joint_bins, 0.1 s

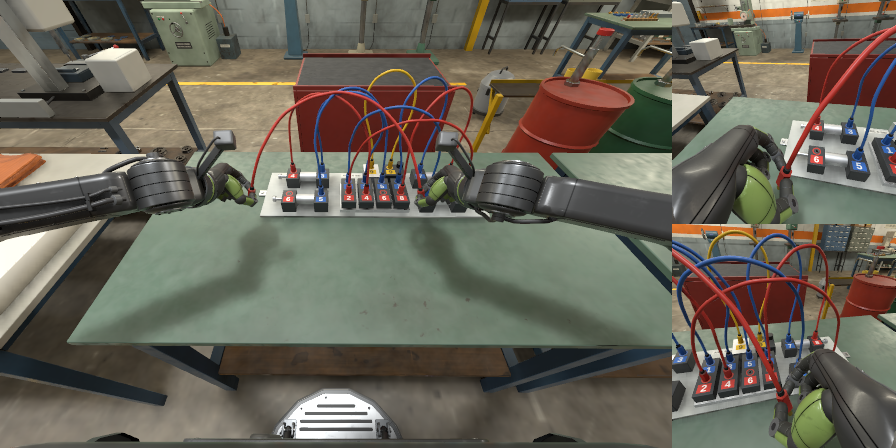R joints 94 61 -98 125 -136 64 -62, 510 -185 149, 28 47 -84, 86 -51 1, 3, tips 19 33 107, 18 58 108, 7 45 62, -10 44 55, -22 42 51. L joints 98 61 -102 124 44 -61 118, 512 184 152, 27 -47 -84, -88 -48 -2, 3, tips 18 -33 107, 20 -58 108, 6 -46 62, -10 -44 56, -22 -42 50. Torso joints 411. Base. Head 0 49. Camera 100 -1 528, 66 0 -75, 0 -100 0

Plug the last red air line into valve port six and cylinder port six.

126 117 128 126 120 142 146 0 128 128 128 128 129 128 128 128 128 128 128 128 128 128 128 126 125 128 124 124 127 131 0 128 128 128 128 128 128 128 128 128 128 128 128 128 128 128 127 128 128 128 128 128
